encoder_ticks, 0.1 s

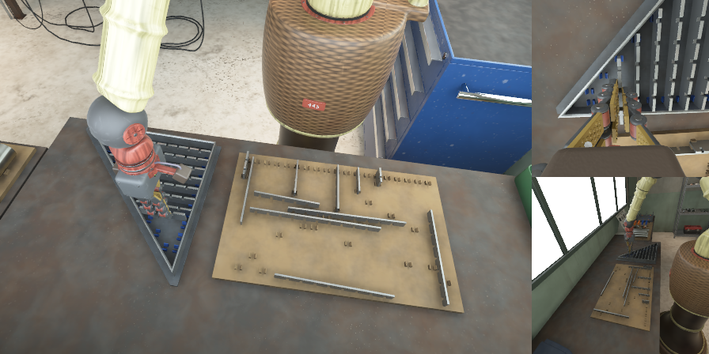R joints 26 37 38 74 0 31 58, 581 -270 79, 0 0 -100, -100 -10 0, 4. Torso joints 388. Camera 856 15 714, -55 -11 -83, -26 97 4
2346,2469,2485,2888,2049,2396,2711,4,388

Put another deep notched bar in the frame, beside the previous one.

2346,2485,2488,2878,2049,2387,2711,0,388
